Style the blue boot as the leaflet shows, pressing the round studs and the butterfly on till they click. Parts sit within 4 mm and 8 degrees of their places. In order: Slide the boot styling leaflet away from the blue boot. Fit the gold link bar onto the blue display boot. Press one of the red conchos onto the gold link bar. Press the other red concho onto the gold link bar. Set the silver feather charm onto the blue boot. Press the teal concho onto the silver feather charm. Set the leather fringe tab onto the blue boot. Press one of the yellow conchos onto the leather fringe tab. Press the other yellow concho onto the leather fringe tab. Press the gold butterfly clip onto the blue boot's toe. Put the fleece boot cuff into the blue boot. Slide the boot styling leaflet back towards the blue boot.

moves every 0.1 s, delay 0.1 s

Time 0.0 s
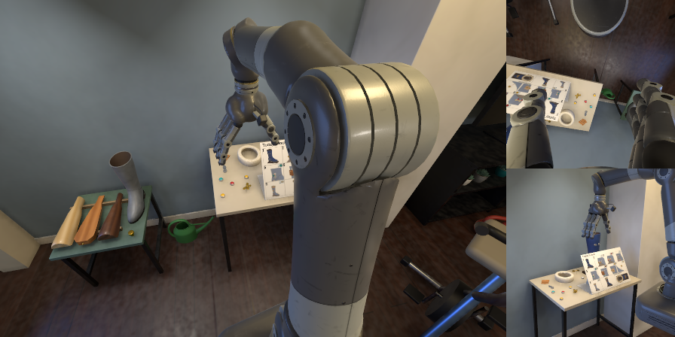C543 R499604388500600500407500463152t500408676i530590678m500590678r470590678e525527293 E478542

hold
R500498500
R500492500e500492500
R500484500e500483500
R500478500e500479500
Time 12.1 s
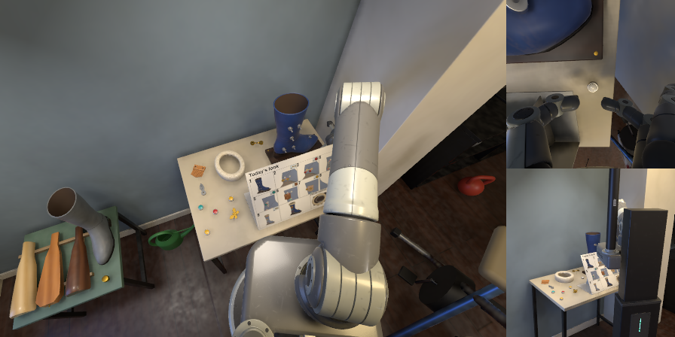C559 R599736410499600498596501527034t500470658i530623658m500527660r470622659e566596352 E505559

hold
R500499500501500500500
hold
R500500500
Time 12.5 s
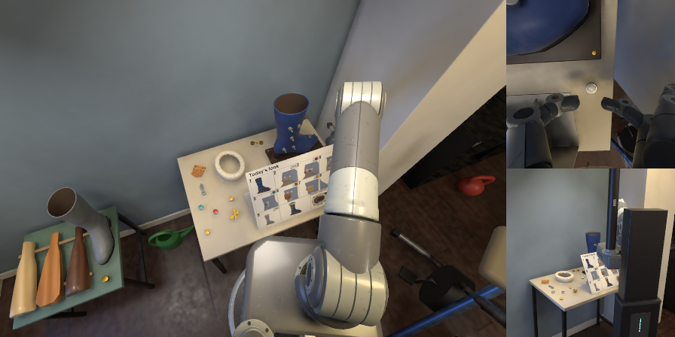C559 R600737410500600500596500527034t500470658i530623658m500527660r470622659e566595352 E505559

hold
hold
R501505500
R502512500
R502517501
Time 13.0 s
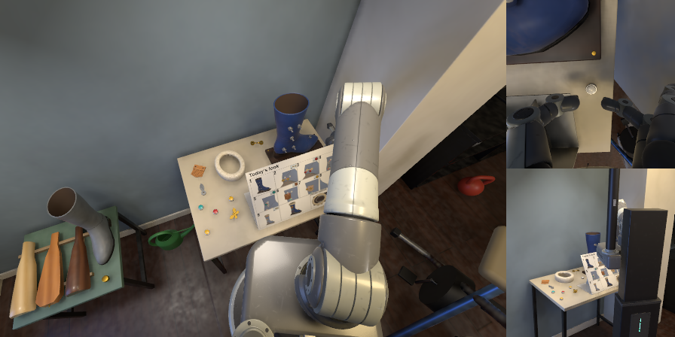C559 R600738410500600500596500527034t500470658i530623658m500527660r470622659e566596352 E505559

R502518501
R501515501
R500512500
R500509500
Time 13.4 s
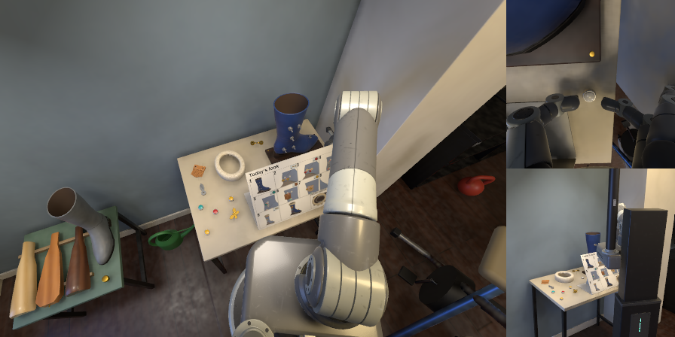C559 R601745410500600500596500527034t500470658i530623658m500527660r470622659e567603353 E505559

R500507499
R500503500
hold
hold
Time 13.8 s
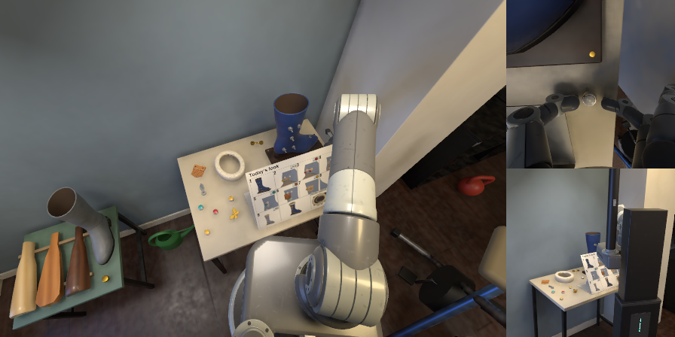C559 R601748410500600500596500527034t500470658i530623658m500527660r470622659e568605353 E505559

Rt500505500m500495500r500502498
hold
Rm500495500
Rt500503500m500495500r500503497
Rt500503500m500495500
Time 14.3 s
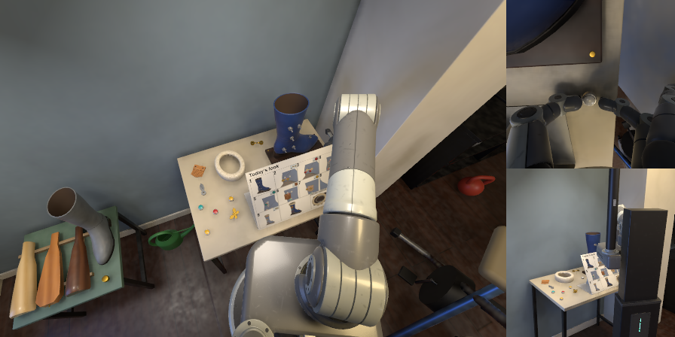C559 R601748410500600500596500527024t500475658i530623658m500522660r470621660e568605353 E505559

Rt500503500m500495500
Rt500504500m500495500
Rt500504500m500495500
Rt500501499i500501499m500497499r500503497
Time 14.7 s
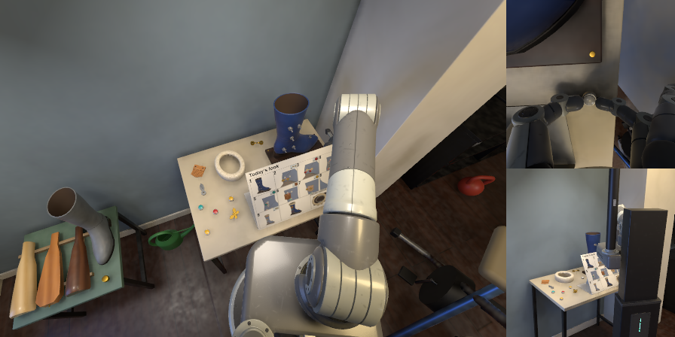C559 R601748410500600500596500527018t500477659i530623658m500518660r470621660e568605353 E505559

Rt500502498i500499501m500495497r500501499
Rt500504498i500497502m500493497r500500499
Ri500497502r500499500
Ri500498502m500494498
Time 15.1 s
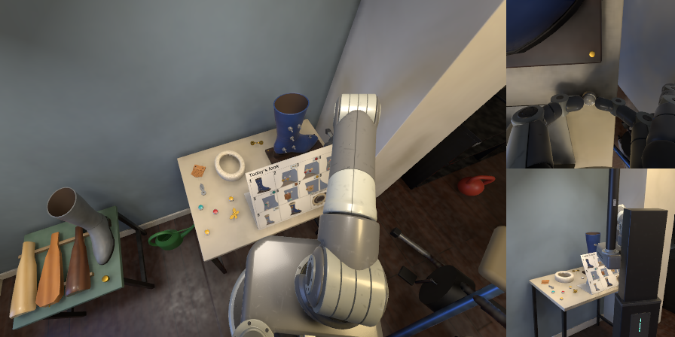C559 R601748410500600500596500527017t500477658i530620661m500517660r470617663e568605353 E505559

Ri500495504
hold
R500500500i500497502r500505496
R499498501i500498501
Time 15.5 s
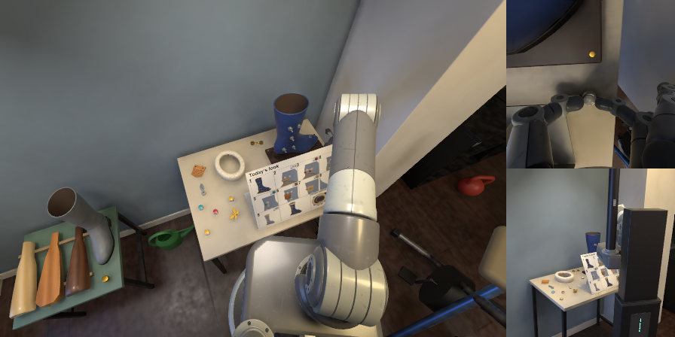C559 R601748410500600500596500527017t500477658i530616664m500517660r470614666e568605353 E505559

R498496504500499500500
R497494508500498500500
R496495512500496500500t500505497i500498502m500493496r500502498
R495498514500494500500i500497502m500492496
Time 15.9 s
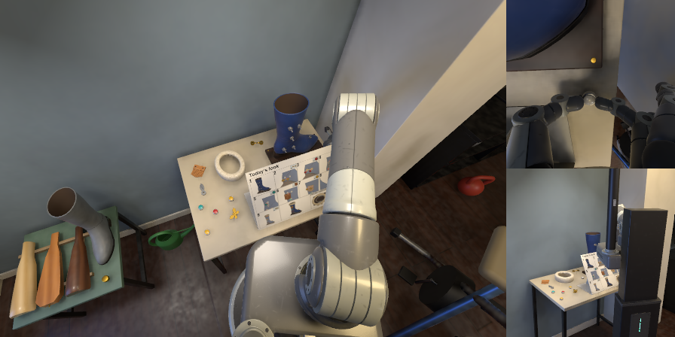C559 R599746414500600500595500530017t500477658i530614665m500517661r470615665e567605353 E505559

R495501513500495500500t500506497i500495503m500491495r500501499
R496502511500496500500
R497502508500497500500t500507497i500496503m500489495r500502498
R498504504i500496503m500488494r500502499
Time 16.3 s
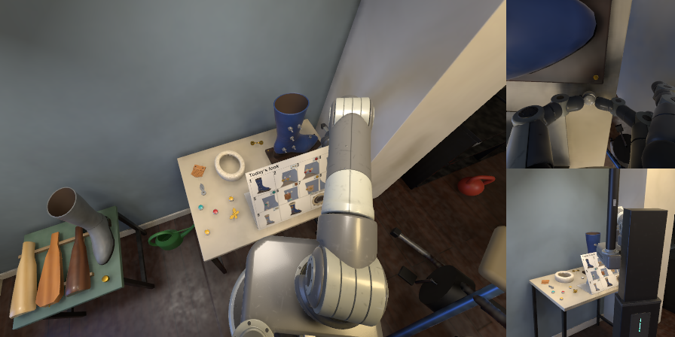C559 R598746418500600500593500536017t500477658i530609668m500517661r470612667e566609354 E505559

R499504502t500508496i500495503r500502499
R500503502i500496502m500487493r500502499
R500502501t500509495i500496502r500499501
Ri500496502m500486492r500498501
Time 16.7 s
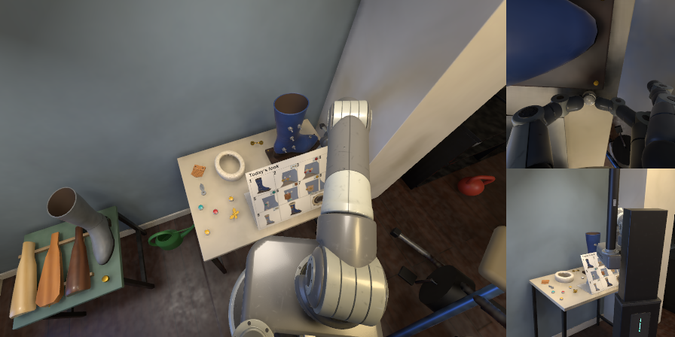C559 R597748419500600500593500537017t500477659i530604672m500517660r470612667e566611354 E505559

Rt500510495i500495503m500485492r500498501
Ri500495503m500484492r500498501
hold
Ri500496501r500503498
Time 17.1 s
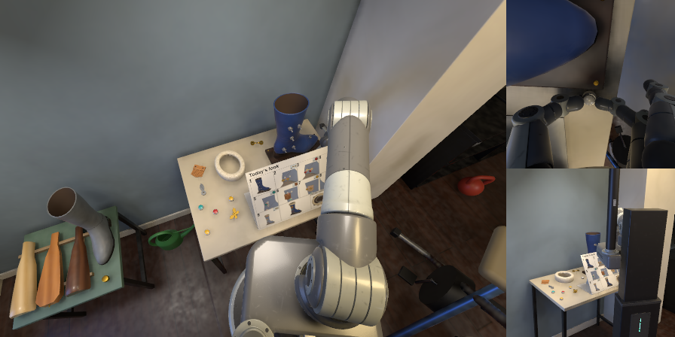C559 R597748419500600500593500537017t500477659i530599675m500517660r470605672e566611354 E505559

hold
Rt500505497i500499500m500492496r500502499
Rt500500499i500503499m500499500r500499500
Rt500498500m500501500r500499500
Rt500497500m500503500
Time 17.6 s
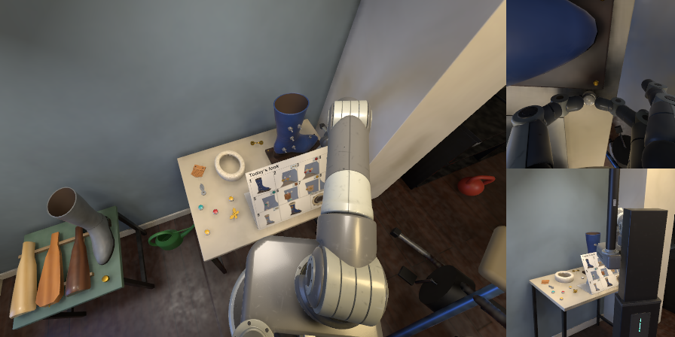C559 R597748419500600500593500537017t500476658i530597675m500517660r470603673e566611354 E505559

Rt500496500m500505500r500498502
Rt500494500i500507496m500509500r500503498
Rt500497500i500515491m500507500r500513491
Ri500516490m500504500r500514491
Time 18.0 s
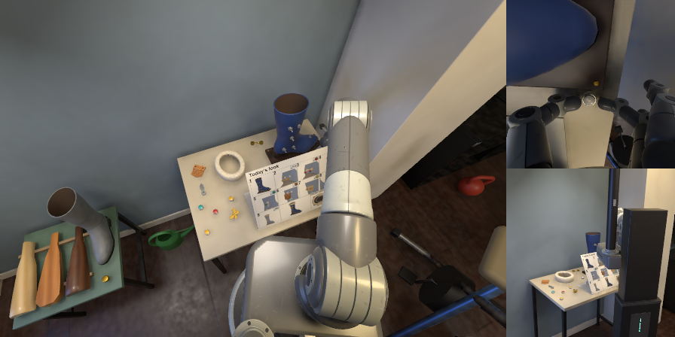C559 R597748419500600500593500537028t500472658i530602673m500523660r470604672e566612354 E505559

Ri500514490r500514490
Rt500501500i500511492r500510492
Ri500508494r500505495
Ri500506495r500504496
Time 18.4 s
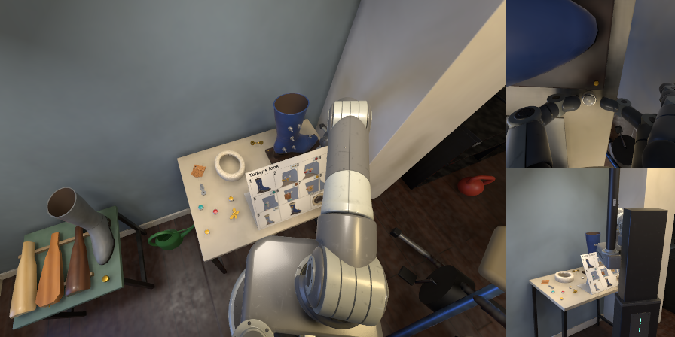C559 R597748419500600500593500537031t500472658i530620661m500526660r470621660e566612354 E505559

Rr500503497
hold
hold
R500490500
R500480500
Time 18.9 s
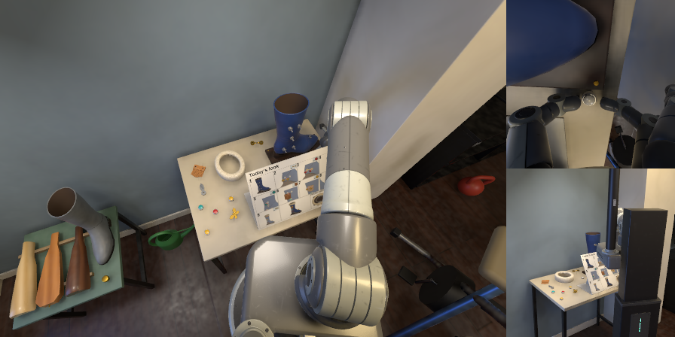C559 R597748419500600500593500537030t500472658i530624657m500526660r470624657e566612354 E505559

R500474501
R499475499
R500484500
R500495500
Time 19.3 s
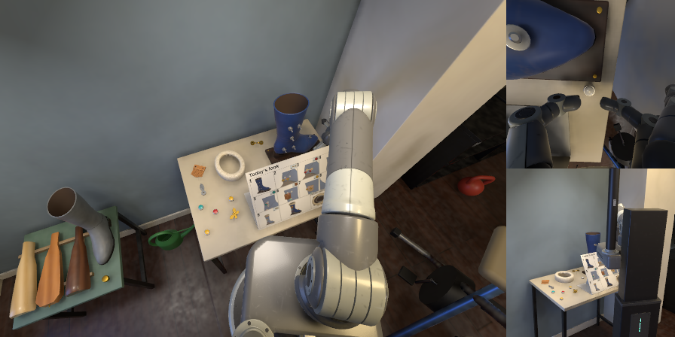C559 R597738419500600500593500537030t500472658i530624657m500526660r470624657e565602353 E505559

hold
hold
hold
Rt500493507i500496504m500508507r500496504
Rt500474518i500485511m500527517r500485511
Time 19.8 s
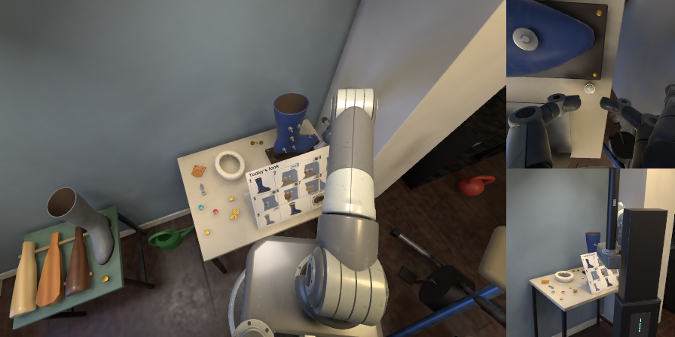C559 R597737419500600500593500537030t500472658i530624657m500526660r470624657e565602353 E505559

Rt500451519i500474517m500549518r500475517
Rt500447510i500472516m500553508r500472516
Rt500461500i500481510m500536500r500480510
Rt500480497m500516498
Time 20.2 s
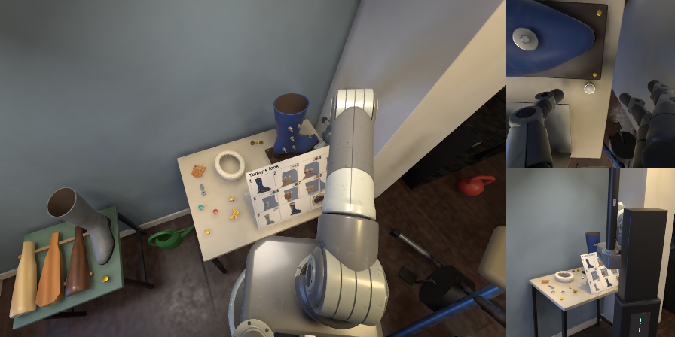C559 R597737419500600500593500537122t500429679i530600673m500574680r470601673e565602353 E505559

Rt500491498m500505499
Rt500496499
R499498500500499500500t500503500i500494501m500496500r500495501
R496489502499496501500t500511500i500487501m500488500r500487501
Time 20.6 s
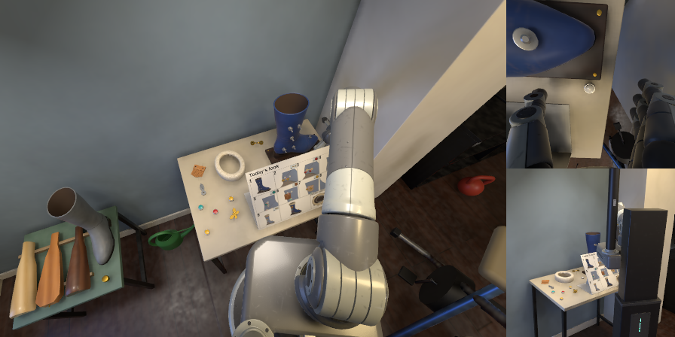C559 R597737419500600500593500537152t500408676i530591678m500590678r470591678e565602353 E505559

R493477504499492502500t500511500i500488500m500488500r500488500
R490464506499488502500t500509499i500490499m500489499r500490499
R486456505498486503500t500507499i500490499m500489499r500490499
R485452504497485504500t500506500i500489500m500489500r500489500
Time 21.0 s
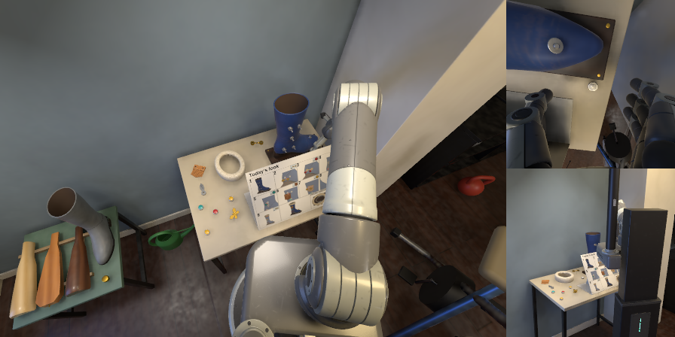C559 R593724421497600498587503550130t500421676i530575678m500574678r470575678e564592351 E505559

R486452502498484505500t500507499i500488500m500488500r500488500
R488451499499483505500t500508499i500488500m500487500r500488500
R490451495499483504500t500508499i500488500m500488500r500488500
R493452491500484504500t500509500i500488500m500488500r500488500
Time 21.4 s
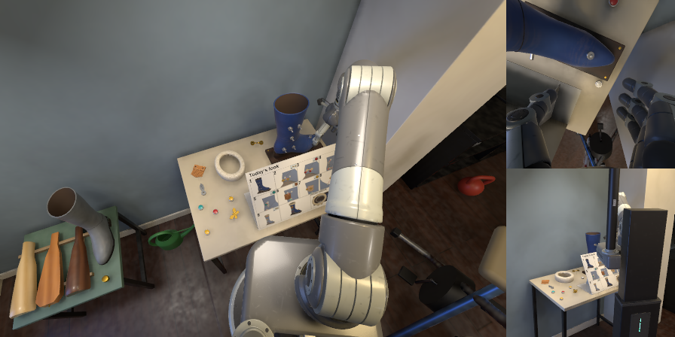C559 R588705422492600496573509567109t500428676i530562678m500561678r470562678e564581348 E505559

R495453487501484504500t500509500i500488500m500488500r500488500
R497455480501483504500t500510500i500488500m500488500r500488500
R497458475502483503500t500511500i500488500m500488500r500488500
R495463471502483502500t500511500i500488500m500490500r500488500
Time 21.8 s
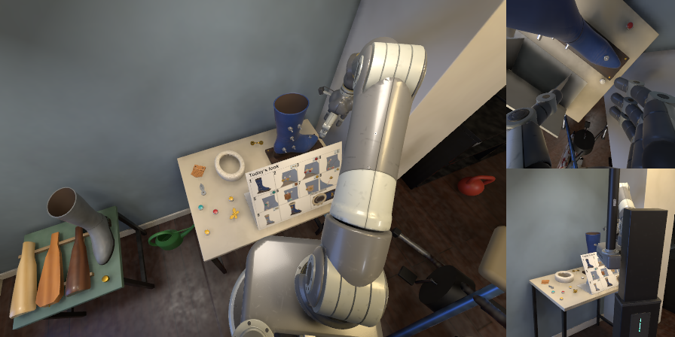C559 R585685416488599496553510584085t500438676i530547678m500546678r470547678e565565339 E505559

R491468467502483501500t500511500i500495500m500495500r500495500
R487474464503483501500t500512500i500495500m500496500r500496500
R481479462503483500500t500512500m500498500
R474484462502483499500t500512500i500498500r500498500
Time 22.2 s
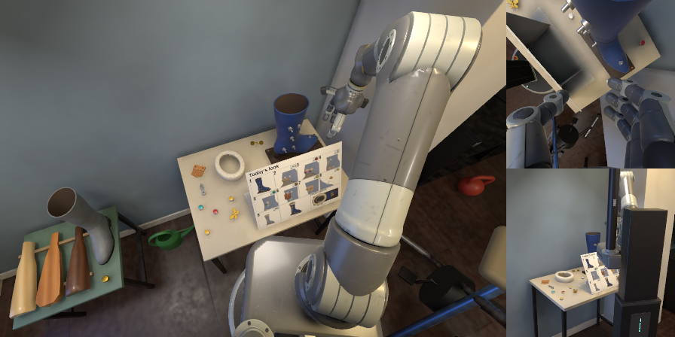C559 R581670402487599498529506596063t500451676i530538678m500537678r470538678e564547324 E505559

R467488464501483498500t500503500i500497500m500497500r500497500
R463491467501484498500t500502500i500499500m500499500r500499500
R460494470501485498500t500504500i500498500m500498500r500498500
R459498473501485497500t500509498i500497499m500497499r500496499
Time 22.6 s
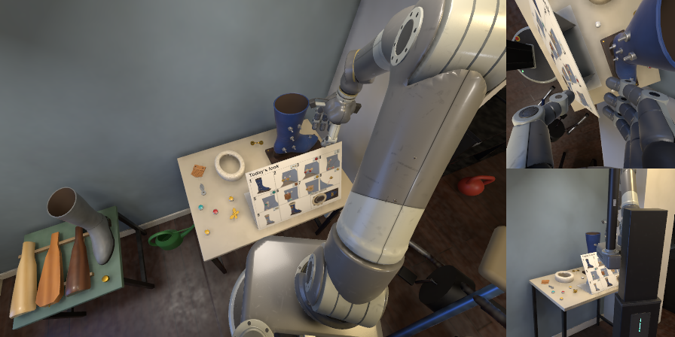C559 R567664386490600499504501600053t500459676i530535678m500535678r470535678e558534310 E505559

R459502476501483497500t500503500i500501500m500501500r500501500
R465507481501483496500r500502500
R473511486501484496500
R484513492500487497500
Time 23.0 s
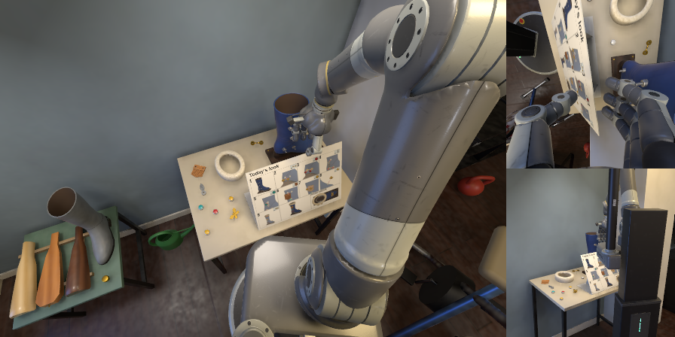C559 R550665375496600500478499598048t500463676i530534678m500534678r470534678e551529302 E505559

R492512496500490497500
R497507499
R499501500500499500500
hold
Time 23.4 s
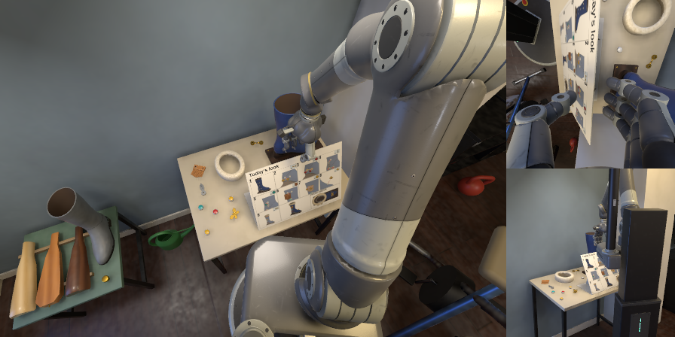C559 R545670372500600500464500593049t500463676i530535678m500535678r470535678e548530303 E505559

hold
hold
R500506500t500505500i500495500m500495500r500495500
R501513500
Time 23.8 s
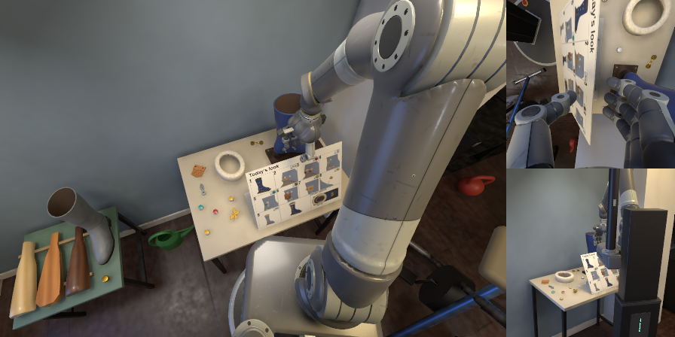C559 R545670373500600500464500593049t500463676i530535678m500535678r470535678e548530303 E505559

R501519500t500505500i500495500m500495500r500495500
R500523499t500505500i500495500m500495500r500495500
R500525500t500505500i500495500m500495500r500495500
R500524500t500502500i500499500m500499500r500499500
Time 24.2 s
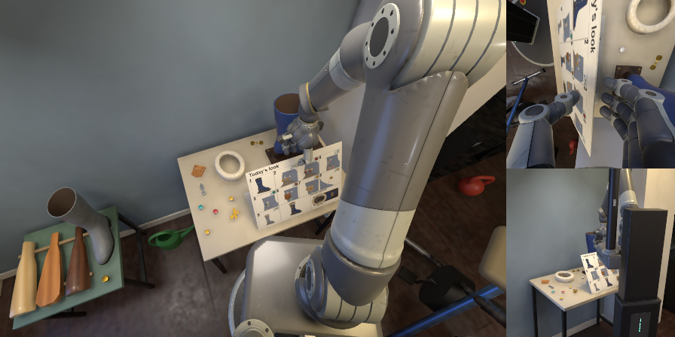C559 R545679372500600500464500593036t500469676i530528678m500528678r470529678e549533309 E505559

R500520500t500507498i500497499m500497499r500497499
R500514499t500503499i500499500m500499500r500499500
R500507499t500507498i500496499m500496499r500496499
Rt500498501i500500501m500500501r500499501
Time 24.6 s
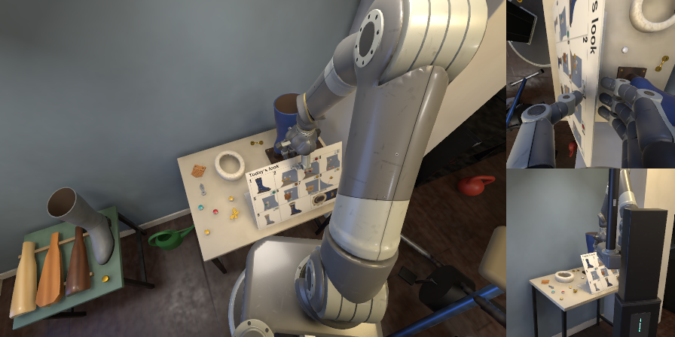C559 R545687372500600500464500593029t500474675i530526678m500526678r470526678e549537315 E505559

hold
Rt500501502i500497501m500498501r500498501
Rt500504501i500495500m500495500r500495500
Rt500505500i500494500m500494500r500494500
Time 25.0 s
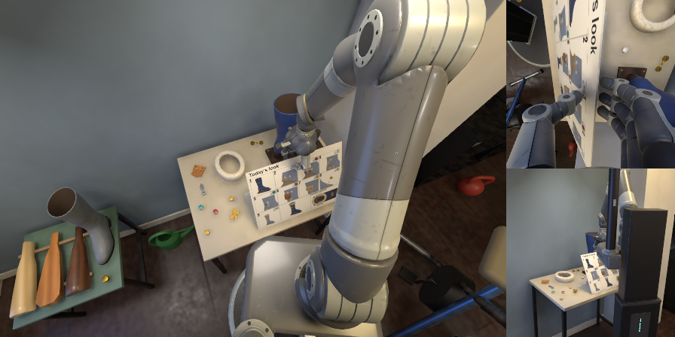C559 R545687372500600500464500593025t500475676i530523678m500523678r470523678e549537315 E505559

Rt500506500i500494500m500494500r500494500
Rt500506500i500494500m500495500r500494500
Rt500505500i500494500m500494500r500494500
Rt500506500i500494500m500494500r500494500
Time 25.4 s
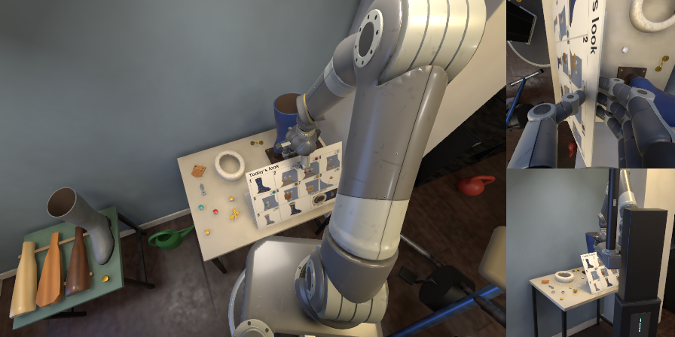C559 R545687372500600500464500593014t500481676i530517678m500517678r470517678e549537315 E505559

Rt500500499i500494500m500494500r500494500
Ri500494500m500494500r500494500
Rt500499500i500494500m500494500r500494500
Rt500503499i500499499m500499499r500499499
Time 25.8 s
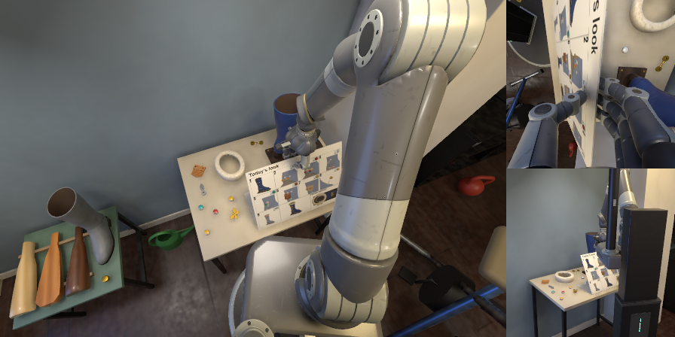C559 R545687372500600500464500593006t500481676i530510679m500510679r470510679e549537315 E505559

Rt500508498i500499498m500499498r500499498
Ri500499498r500499498
Rt500508498i500497499m500498499r500497499
Rt500507498i500496499m500496499r500495499
Rt500507497i500495498r500495498
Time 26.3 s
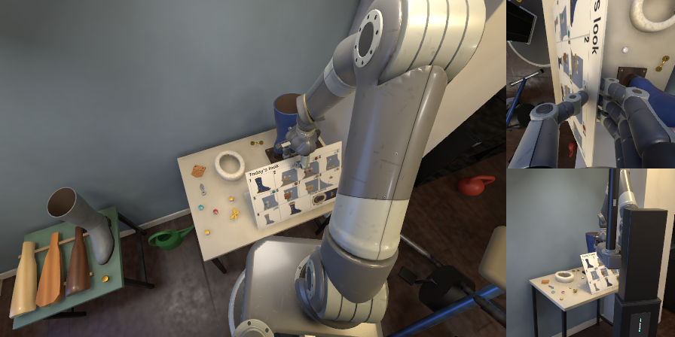C559 R545687372500600500464500593002t500484676i530509678m500510678r470509678e549537315 E505559

Rt500508497i500494498m500495498r500494498
R501500500t500509497m500495498
R505500497500503500500t500510496m500494498
R510500492500508500500
R515500488500512500500t500511495i500493497r500493496
R518500486500514500500t500512495m500493497r500492496
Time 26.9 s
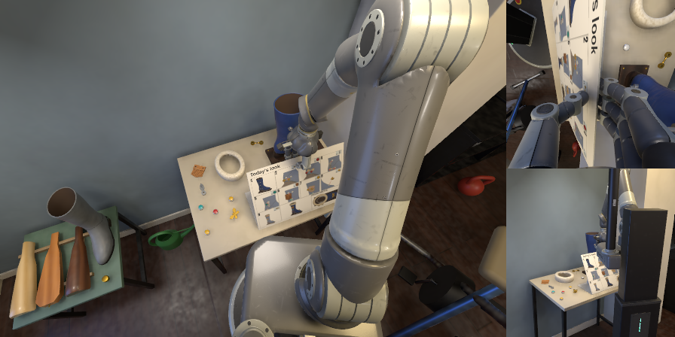C559 R548687371500600500469500595001t500485675i530508678m500509678r470509678e549536315 E505559

R519500485500515500500
R519500485500516500500
R520500485500515500500
R520500486501515500500
